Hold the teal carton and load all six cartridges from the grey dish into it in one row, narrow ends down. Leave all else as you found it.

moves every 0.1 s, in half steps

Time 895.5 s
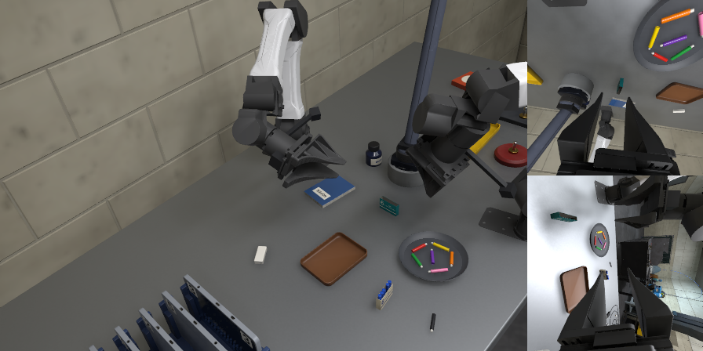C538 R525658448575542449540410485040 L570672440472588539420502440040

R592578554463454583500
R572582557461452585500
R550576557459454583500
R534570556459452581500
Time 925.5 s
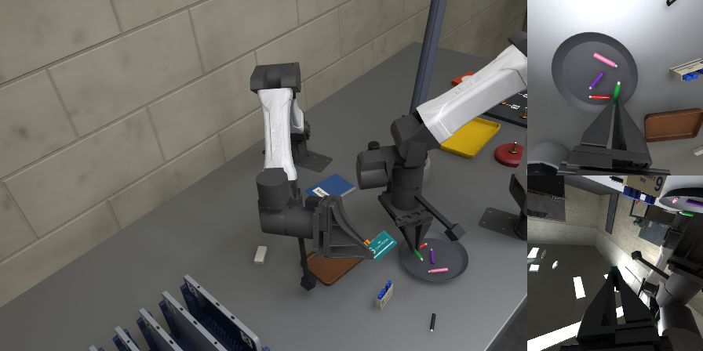C538 R528663393594496466533539586009 L553688417500600501404500472006

L418376477506450556500
L410370468508442564500
L413366462512440565500
L419366459514442565500
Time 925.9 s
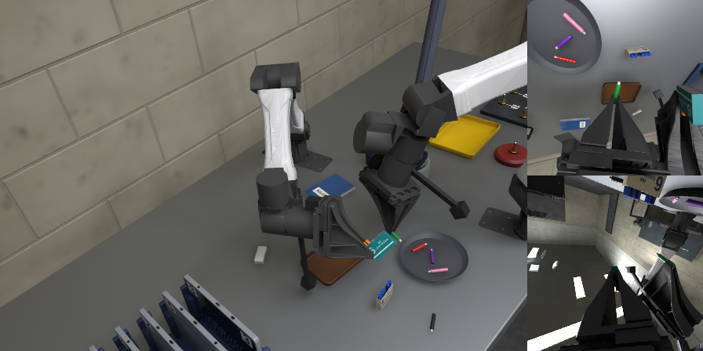C538 R528663393594496466533539586009 L539668412466594500423472443006

L427368459516446563500
L435374462516452561500
L443386464516458555500
L448406467513466549500
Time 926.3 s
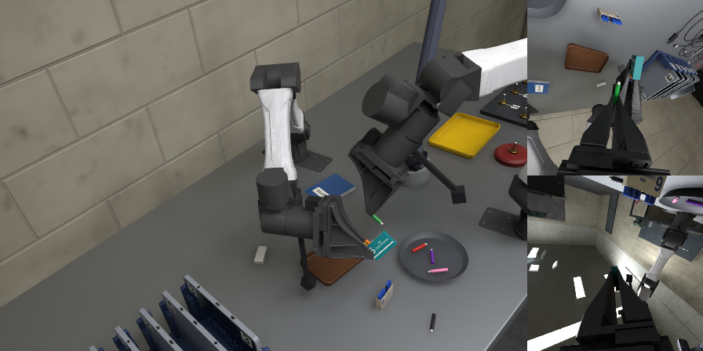C538 R528663393594496466533539586009 L529650406439579494454458422006

L456462473508478532500
L464512476505490514500
L485528481
L503526482502500502500
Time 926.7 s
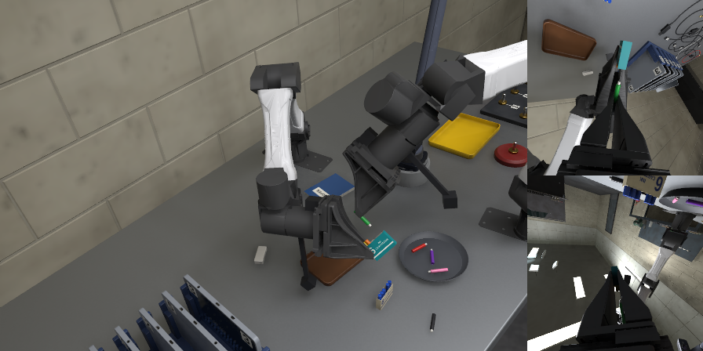C538 R528663393594496466533539586009 L524649402432573492463456418006

L511518487500500502500
L512510493
hold
hold
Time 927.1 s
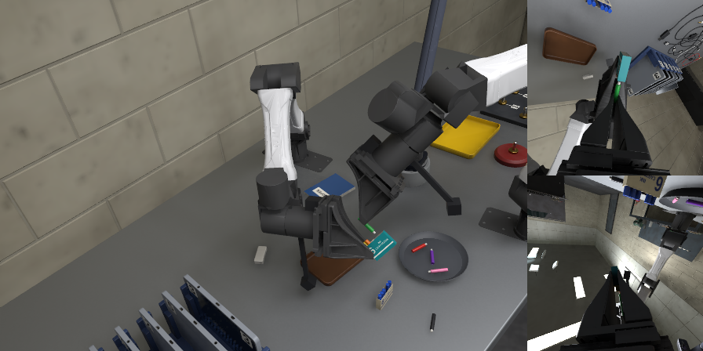C538 R528663393594496466533539586009 L526651401432573491463456418006

hold
L505500492500500504500
L513504487502498504500
L515510483
L513512485
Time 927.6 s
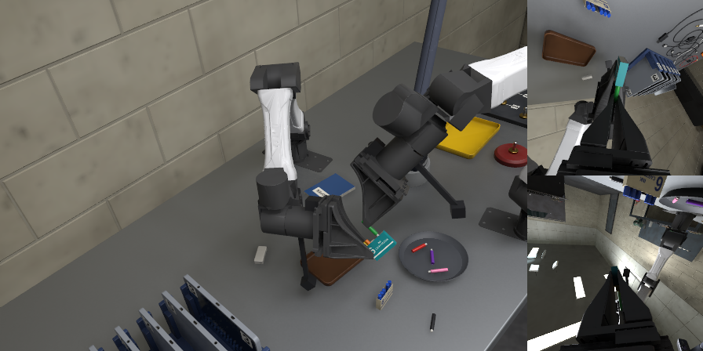C538 R528663393594496466533539586009 L527652399432573491465457417006

L509510491
hold
hold
hold
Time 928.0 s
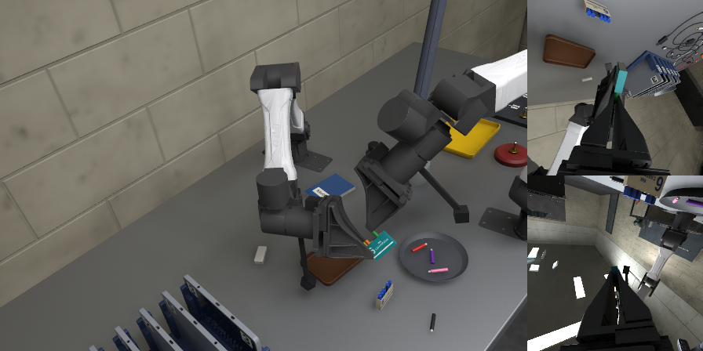C538 R528663393594496466533539586009 L528654398432573492464457417006

L499516492500502498500
L499530488500502494500
L495534488
L491530493
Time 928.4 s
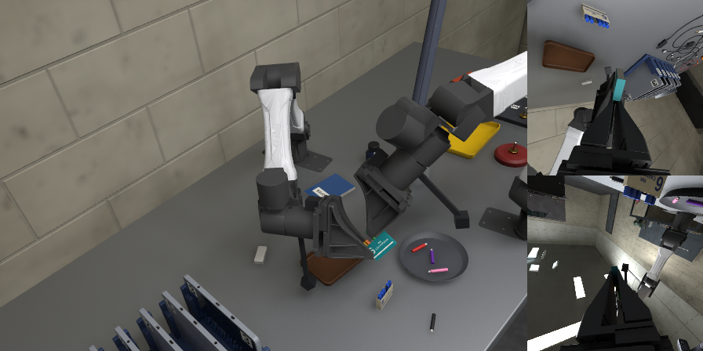C538 R528663393594496466533539586009 L528657397433574492463457417006

L494524494
hold
hold
hold
L498510498502502498510
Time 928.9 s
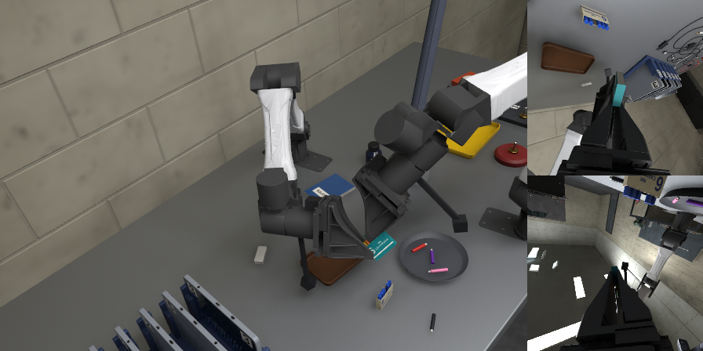C538 R528663393594496466533539586009 L527658397433574492463458417006

hold
hold
L498504498500500500500
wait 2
L497478512500500502500
